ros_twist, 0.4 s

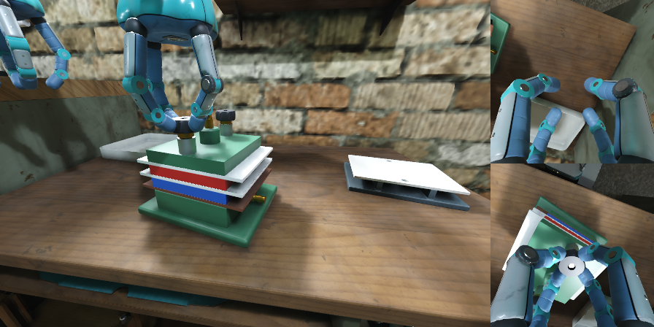R 365 120 139, 0 0 -100, 41 91 0, 24, tips 0 -19 122, 18 0 122, 0 18 122, -19 0 122. L 391 360 182, -1 0 -100, -91 42 1, 41, tips 0 27 123, 27 0 123, 0 -27 123, -27 0 123. Base. Head 10 22. Camera 171 16 171, 91 16 -37, 18 -98 0

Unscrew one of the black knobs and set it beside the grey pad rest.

right_twist: {linear: {x: 0.000, y: 0.000, z: 0.000}, angular: {x: 0.00, y: -0.01, z: 2.24}}
right_gripper: {position: 0.008}
right_thumb: {thumb_x: 0.000, thumb_y: 0.015, thumb_z: -0.013}
right_index: {index_x: -0.019, index_y: 0.000, index_z: -0.016}
right_middle: {middle_x: 0.000, middle_y: -0.020, middle_z: -0.019}
right_ring: {ring_x: 0.016, ring_y: 0.000, ring_z: -0.019}
left_twist: {linear: {x: 0.000, y: 0.000, z: 0.000}, angular: {x: 0.00, y: 0.00, z: 0.00}}
left_gripper: {position: 0.041}
left_thumb: {thumb_x: 0.000, thumb_y: 0.000, thumb_z: 0.000}
left_index: {index_x: 0.000, index_y: 0.000, index_z: 0.000}
left_middle: {middle_x: 0.000, middle_y: 0.000, middle_z: 0.000}
left_ring: {ring_x: 0.000, ring_y: 0.000, ring_z: 0.000}
cmd_vel: {linear: {x: 0.000, y: 0.000}, angular: {z: 0.000}}
head: {pan: 0.00, tilt: 0.00}
